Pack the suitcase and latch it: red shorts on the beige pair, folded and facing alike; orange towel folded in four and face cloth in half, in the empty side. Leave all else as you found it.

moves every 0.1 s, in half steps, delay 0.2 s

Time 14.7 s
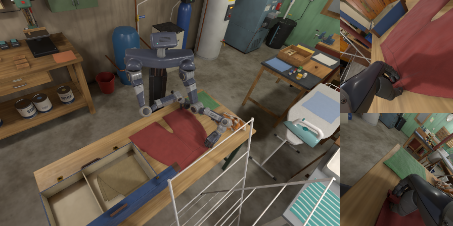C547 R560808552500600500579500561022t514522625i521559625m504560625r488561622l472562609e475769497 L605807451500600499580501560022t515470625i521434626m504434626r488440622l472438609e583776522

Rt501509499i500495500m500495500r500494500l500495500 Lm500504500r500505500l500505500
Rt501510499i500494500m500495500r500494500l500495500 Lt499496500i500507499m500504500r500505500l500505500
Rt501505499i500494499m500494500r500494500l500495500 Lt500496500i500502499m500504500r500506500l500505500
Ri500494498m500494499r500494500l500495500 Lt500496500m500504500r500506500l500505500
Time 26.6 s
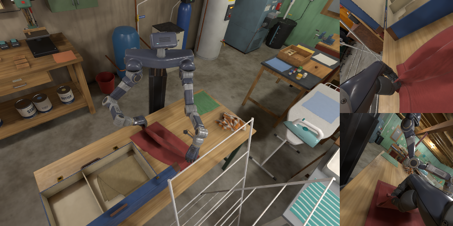C547 R473782475530594517582465546000t513535624i521548625m502550627r487548622l472549609e403766514 L559794411508599513551485585000t516456624i517440625m505445625r487448621l473447609e565761498

R532472531498498502500e500490488 L505492507
R530472533499498504500 L505492507
R530470531 L505492507
R532470531498498502500 L505494507
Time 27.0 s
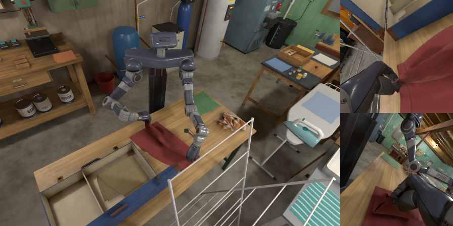C547 R480776481528595516582468547000t513535624i521548625m502550627r487547622l472549609e403766513 L560792412508599512551486585000t516456624i517440625m505445625r487448621l473447609e566761499

R532472531498498502500 L505492507
R530472531498498502500 L505492507
R530470531498498502500 L505492507
R529472529 L505492507500502500500
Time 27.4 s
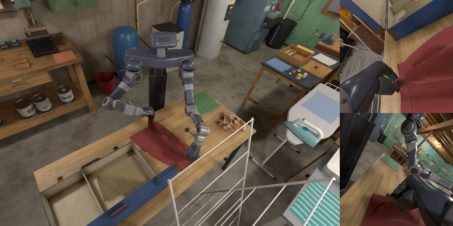C547 R487770488525596515582471549000t513535624i521548625m502550627r487547622l472549609e404764509 L561791413508599512551486585000t516456624i517440625m505445625r487448621l473447609e566762499

R518484519
R505494507500500500500
hold
R500500502
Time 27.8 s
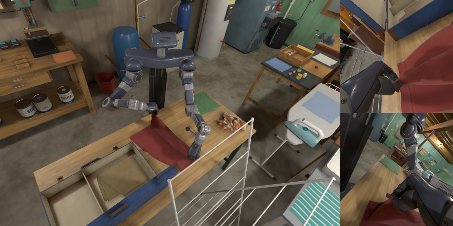C547 R492765493524596514582472550000t513535624i521548625m502550627r487547622l472549609e406762505 L562790414508599512552486584000t516456624i517440625m505445625r487448621l473447609e567762500

hold
hold
hold
L498498502
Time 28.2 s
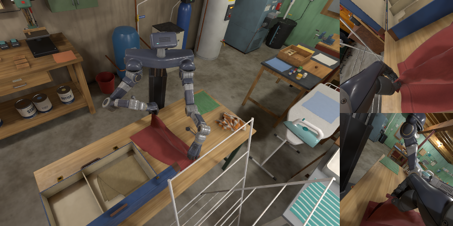C547 R492765493524596515582472550000t513535624i521548625m502550627r487547622l472549609e406762505 L562790414508599512552485584000t516456624i517440625m505445625r487448621l473447609e567762500

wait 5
R501496504 L503496504
R512486512498500502500 L508492509498500500500
R524476522e505478473 L515486516498502502500
R529472526496498503500 L518482519498504502500
R529472527496498503500 L519482517
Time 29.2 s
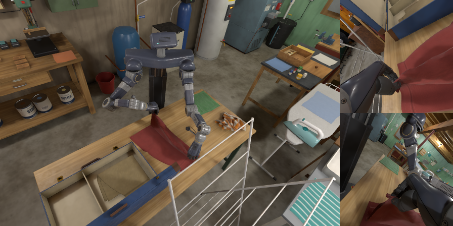C547 R493764494523596514582473550000t513535624i521548625m502550627r487547622l472549609e406762504 L562789414508599512552486584000t516456624i517440625m505445625r487448621l473447609e567762500

R531472527498500502500 L517484517500504500500
R529472526498500502500 L517482517500504500500
R529472526498498502500 L517482517
R526474524498498502500 L517484515498502500500
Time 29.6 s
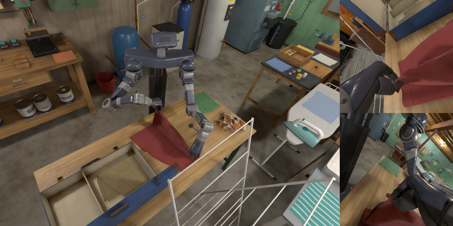C547 R500758499521597513582476551000t513535624i521548625m502550627r487547622l472549609e409757497 L566786418507599511555487583000t516456624i517440625m505445625r487448621l473447609e569763501

R517482515 L510490510
hold
hold
R498500502
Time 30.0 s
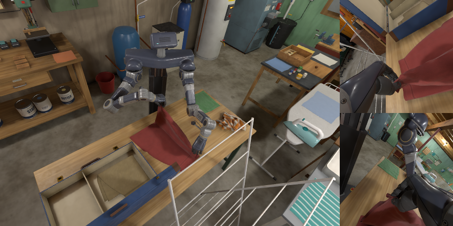C547 R505753503519598512582478552000t513535624i521548625m502550627r487547622l472549609e413752490 L570783421507599509556488582000t516456624i517440625m505445625r487448621l473447609e570764502

hold
hold
hold
hold
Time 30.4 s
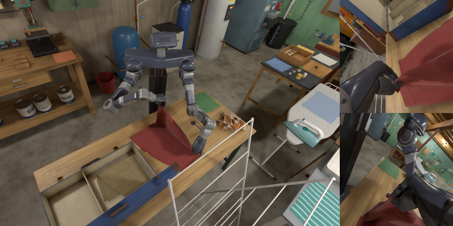C547 R505753503519597512582477552000t513535624i521548625m502550627r487547622l472549609e413752490 L569783421507599510556488582000t516456624i517440625m505445625r487448621l473447609e570764502

hold
hold
hold
hold
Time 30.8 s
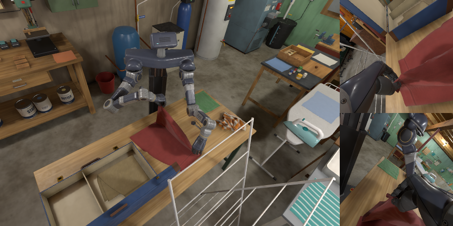C547 R505753503519597512582477552000t513535624i521548625m502550627r487547622l472549609e413752490 L570783421507599510556488582000t516456624i517440625m505445625r487448621l473447609e570764502

hold
hold
hold
hold
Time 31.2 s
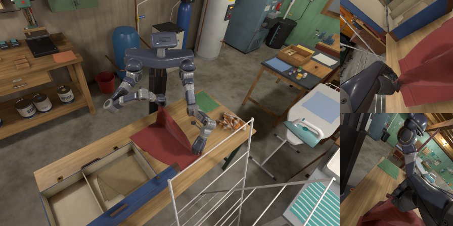C547 R505753503519597512582477552000t513535624i521548625m502550627r487547622l472549609e413752490 L570783421507599510556488582000t516456624i517440625m505445625r487448621l473447609e570764502

R489512496 L498502500
R480528487502500498500 L495506497
R477534484e479528534 L491510497502498500500
R477532484502502498500e481522532 L491510497
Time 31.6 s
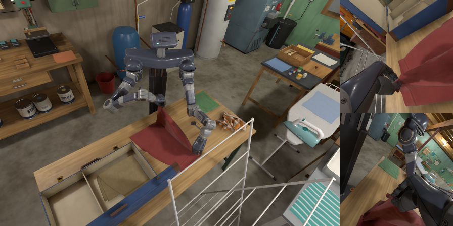C547 R504755502519597512582477552000t513535624i521548625m502550627r487547622l472549609e413753491 L569783420507599510556488582000t516456624i517440625m505445625r487448621l473447609e570764502

R479532485502502498500e485524533 L493508495500498500500
R479532485502500498500e489524532 L493508495500498500500
R479532483502500498500e489522530 L493510497
R477532484 L495510497500498498500
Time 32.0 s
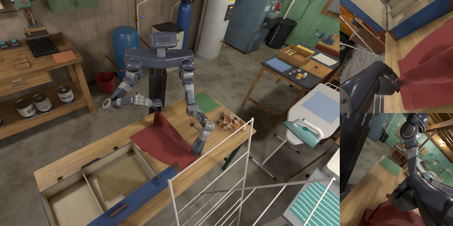C547 R499762498522597514582474551000t513535624i521548625m502550627r487547622l472549609e409759499 L568785419507599511555487583000t516456624i517440625m505445625r487448621l473447609e570764502

R477532486500500498500 L495508497
R479532485501500496500 L493508497500498500500
R479532485 L493510497
R479532483502502498500 L495508497500496500500
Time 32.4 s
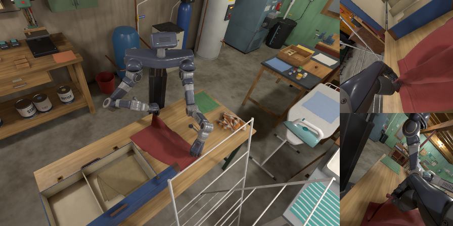C547 R494770494524596515582472551000t513535624i521549625m502550627r487547622l472549609e407764506 L566788418508599511554487583000t516456624i517440625m505445625r487448621l473447609e569764502

R479532483 L495508497
R477532484502500498500 L493510495
R475530482502500498500 L491512493502498500500
R474530478502502498500e492502514 L491512493
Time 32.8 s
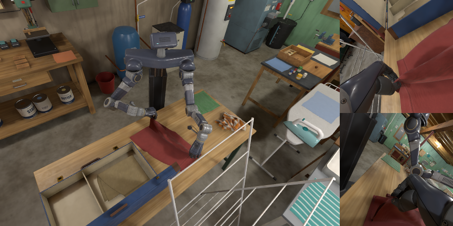C547 R489777491526595516581469549000t513535624i521549625m502550627r487547622l472549609e406768512 L565790417507599512552486584000t516456624i517440625m505445625r487448621l473447609e568764502

R472530476502502498500 L489512494500498498500
R472528478501500496500 L488514492500496498500
R472528478501500496500 L490514491
R472528478502502498500 L490514491500498500500
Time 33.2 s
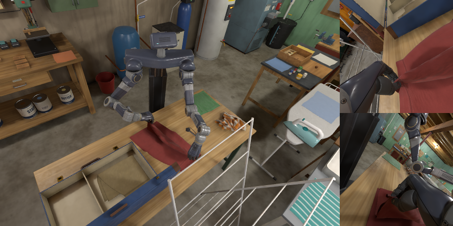C547 R484783486528594517581467548000t513535624i521549625m502550627r487547622l472549609e405770516 L563793415508599512551485585000t516456624i517440625m505445625r487448621l473447609e567764501

R472528476502502498500 L488514492502496500500
R472530476501502496500 L488514492
R472530476501502496500 L490514491500498500500
R472528478502502498500 L491514493500498500500
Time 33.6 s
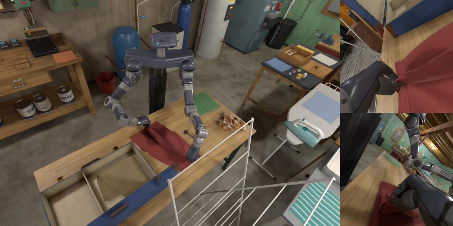C547 R477790480532593518580463547000t513535624i521549625m502550627r487547622l472549609e405771518 L560797413508599514549484586000t516456624i517440625m505445625r487448621l473447609e565763500

R472528478502500498500 L490512491500496500500
R472530478502500498500 L488512492
R472530476502502498500e498492488 L488512492500498498500
R474526478502502498500e498490486 L491514493502498498500
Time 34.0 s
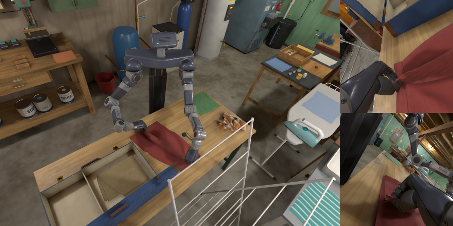C547 R471797475535592520580460546000t513535624i521549625m502551627r487547622l472549609e405771519 L558800410508599515547484587000t516456624i517440625m505445625r487448621l473447609e564762499

R484516489e498494490 L495508497
R496504499500500500500
hold
hold
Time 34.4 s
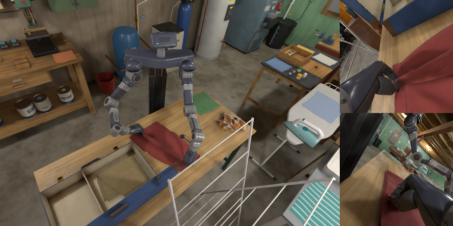C547 R467802471536591521579458544000t513535624i521548625m502551627r487548622l472549609e405770517 L556803409509598516546482587000t516456624i517440625m505445625r487448621l473447609e563761498

hold
R500500502t507539480i497479489m503486492r501500500 Lt504466480m500511495
R500500502500500498500t505525489i499492496m502497496r499508501l498508502 Lt502480490i503513495m500502498r500493501l498493501
Rt503499498i500513501m501515499r499520501l498518502 Lt499509499i503496499m500491500r500484501l498484501
Rt502482501i500525501m501522500r499528500l500525500 Lt499526501i503486500m500478501r500475500l500475500
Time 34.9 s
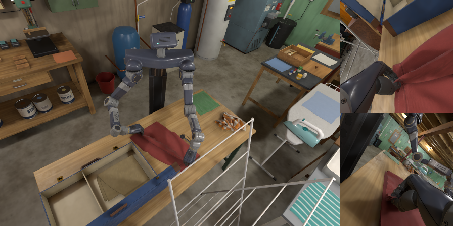C547 R467802471536591520579458544000t513535624i521549625m502551627r487548622l472549609e405770517 L556803409509598515546482587000t516456624i517440625m504445625r487448621l473447609e563761498

Rt502476501i499525500m501526500r500523500 Lt498530501i503482500m500480500
Ri499520499m501516499r501512499 Lt498525500i502485500m500485499
Rt500492500i499509499r501504499l502508499 Lt499509500i501494500m500495499l501496499
Ri500503500m500501499r501501499 Lt500501500m500499500
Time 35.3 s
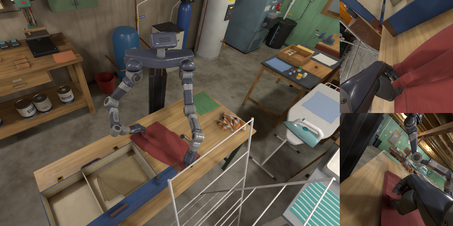C547 R467802471537591520579458544032t515523624i521570626m503571627r486574623l471572610e405770517 L556803409509598515546482587034t516476625i520428625m504427626r487426622l472424610e563761498

Rt500501500
Ri500499500l500501500 Li500501500
hold
hold
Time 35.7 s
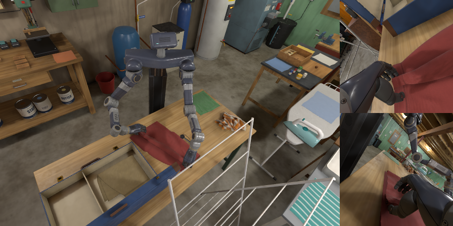C547 R467802471537591520579458544047t515516624i521577625m504578625r488578621l472580609e405770517 L556803409509598515546482587048t515484624i521422625m504422625r487422622l473420609e563761498

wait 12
R491498493500500502500 L489498496500498500500
R482498487498502502500 L478498490500496500500
R477498484498502502500 L473496486500496500500
R475498484 L474498488500496500500
R477498484498502502500 L474496488498496500500
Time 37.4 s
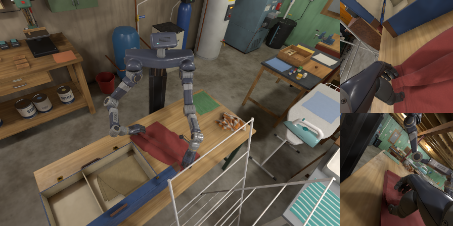C547 R465802469536591520580458544047t515516624i521577625m504578625r488578621l472580609e404769516 L554803407508598516545482588047t515484624i521422625m504422625r487422622l473420609e562760497

R477498484 L476496488498496500500
R477496484498502502500 L476498488500496500500
R477496484 L473496486500496500500
R477498484498500502500 L474496488
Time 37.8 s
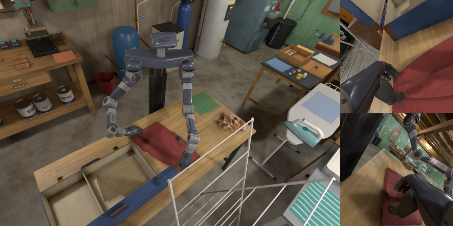C547 R459802465536592519581460543047t515516624i521577625m504578625r488578621l472580609e403767514 L548802404508598516542482589047t515484624i521422625m504422625r487422622l473420609e559757495

R479498483499500504500 L474496488498496500500
R479498485499502504500e493480485 L476498488
R480494487498504502500 L476492490498496500500
R486476492497508505500 L478476500498492500500
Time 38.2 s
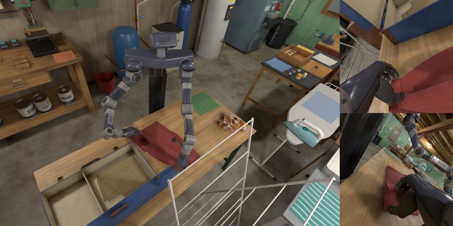C547 R454802461534592518582461543047t515516624i521577625m504578625r488578621l472580609e403764511 L542802401507598516539482590047t515484624i521422625m504422625r487422622l473420609e556752492

R496456499495514509500 L484460511496490503500
R500446502496518511500 L487452518494490503500
R501444504496518511500 L487450518494488501500
R500446502496516511500e479484510 L485450517494488501500
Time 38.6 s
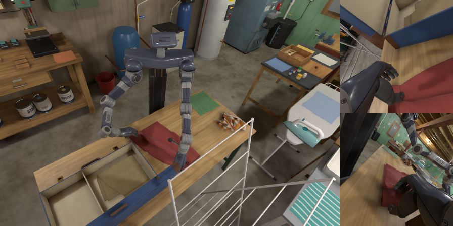C547 R450797459531594514586466538047t515516624i521577625m504578625r488578621l472580609e400762512 L537797400506599515535484592047t515484624i521422625m504422625r487422622l473420609e553752492

R500446502496516511500e481480505 L484452515494488503500
R502446502498518511500e483480505 L486454515496488503500
R502450502498516511500 L488454514496490503500
R500470502497510507500 L494470511496494501500
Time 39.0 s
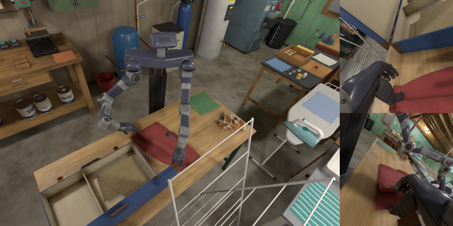C547 R450785458524597507593475528047t515516624i521577625m504578625r488578621l472580609e395759515 L533787403503599510526489596047t515484624i521422625m504422625r487422622l473420609e552757495

hold
R502498502 L500500502
hold
R505500503t500496500i500505500m500504500r500505500l500505500 L503500504t500504500i500495500m500496500r500495500l500496500
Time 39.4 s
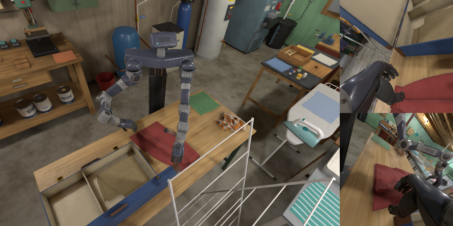C547 R450778458520598504596480520047t515516624i521577625m504578625r488578621l472580609e393757516 L531781405502600508521492597047t515484624i521422625m504422625r487422622l473420609e552758495

R520506509500508502500t500487500i500513500m500512500r500513500l501509500 L509504517500494500500t500513500i500487500m500487500r500487500l500491500
R537514514501516506500t500479500i500520500m500520500r500520500l500514497 L515510530498486500500t500520500i500479500m500479500r500480500l500485497
R543516517501520508500t500476499i500523499m500523500r500521500l500515495 L518514535498482500500t500523499i500477499m500476500r500479500l500483494
R545514517499520506500m500517500l500511495 L519514537498482500500t500517499l500487495
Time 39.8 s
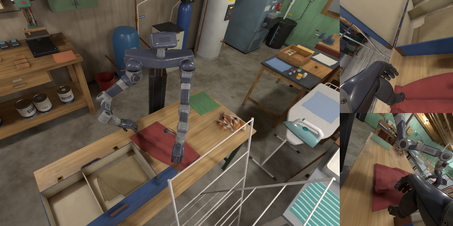C547 R451779459520598504596480518056t515512624i521583626m504582625r488583622l472585610e394758517 L532781406502600508520491598056t515488624i521417625m504418625r487417622l472416609e552759496

R545516517499520506500r500508500 L518514535498482500500r500492500
R543516515501520506500r500505500l499507496e506514511 L518514535498482500500r500495500
R543516515501520506500r500503500e504510510 L516514536498482500500l500498499
R545516515501520506500 L516514534500482498500t500501500
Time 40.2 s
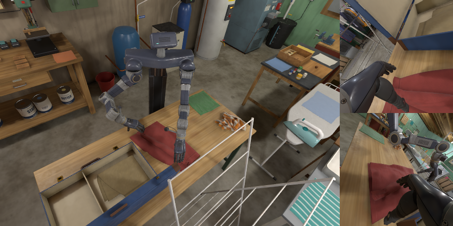C547 R460783461515599502599484505096t515489623i521605624m504605626r488603622l473598605e396763520 L535784412501600507508493599096t515511623i521395624m504395625r487397622l472398604e553768503

R545516517501520506500 L518514535500482498500
R545516517501520506500 L518514535498482500500
R543516517499520508500 L518514535498482500500
R543516517499520508500 L516514536498484500500
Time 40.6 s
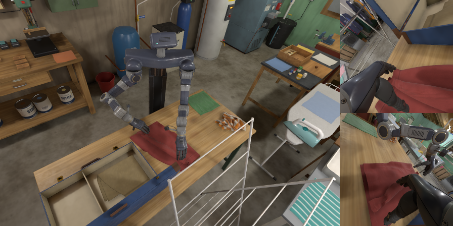C547 R470787464510599501599490488096t515488623i521604625m504606626r488607622l472601604e397765522 L539788420501600505492495600096t515513623i521394624m504394625r487393622l472396603e553774509

R543516515499520506500 L516514534498484500500
R545516515501520506500 L518514533498482498500
R545516515501520506500 L516514536500482498500
R543516515499520506500e518510485 L516516536500482500500
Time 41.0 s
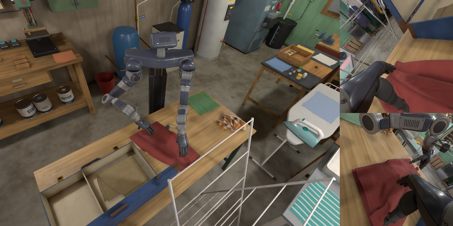C547 R479791467505600500596496472096t515488623i521604625m504606626r488607622l472601604e400769522 L542791428499600503479497598096t515512623i521394624m504394625r487393622l472396602e554780517

R543516517499520506500e520508484 L516514534498482500500
R541516515501518506500 L516516532498484500500
R526522510501512504500 L510522523
R511528506 L504528511500498500500
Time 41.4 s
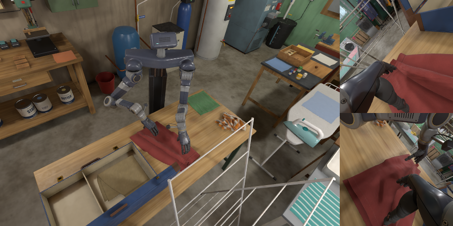C547 R489795470500600500591500458096t515488623i521604625m504606626r488607622l472601604e405771519 L546795435499600502466498594096t515512623i521394624m504394625r487393622l472396602e554784523

R503530506 L499528506
R501530504 L497530505
R503530504 L499530504
R503528504 L501528506
